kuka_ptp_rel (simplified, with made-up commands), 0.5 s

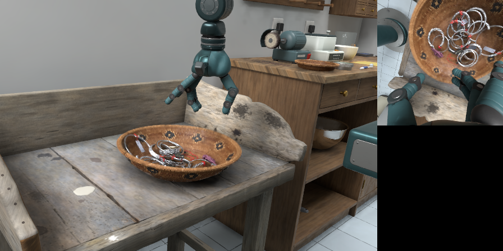R joints -28 40 111 6 30 -4, 498 226 171, 3 -8 -100, 87 49 -1, 59, tips 0 -43 145, 35 103 129, 12 34 147, -12 34 147, -35 103 129. Camera -104 849 384, 70 -65 -30, -66 -75 6

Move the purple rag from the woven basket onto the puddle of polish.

PTP_REL {A1 -0.88, A2 5.97, A3 0.55, A4 1.82, A5 -5.87, A6 25.95}
GRIP(48.3)
SET_thumb({thumb_x 0.0, thumb_y 4.2, thumb_z -0.2})
SET_index({index_x 0.0, index_y -0.7, index_z 0.3})
SET_middle({middle_x 0.0, middle_y -1.8, middle_z -0.3})
SET_ring({ring_x 0.0, ring_y -1.8, ring_z -0.3})
SET_little({little_x 0.0, little_y -0.7, little_z 0.3})
